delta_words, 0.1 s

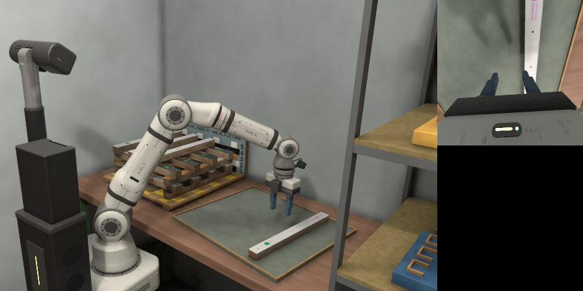R 223 601 1213, -1 100 0, 68 1 -73, 52. Base. Camera 694, 1 30 95, 100 -2 0

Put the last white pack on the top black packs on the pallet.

R right 29 down 20 near 31 cw 1 tipright 1 B500500500
